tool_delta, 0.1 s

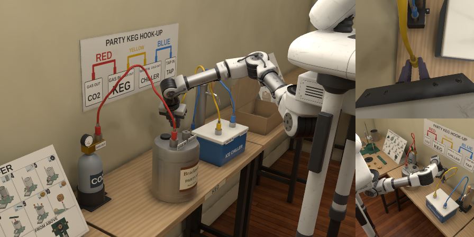R 19 678 1670, 14 87 46, 94 2 -33, 18. Base. Camera 828, 2 36 93, 100 -4 0

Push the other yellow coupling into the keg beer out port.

R484522442510503486483 B500500500
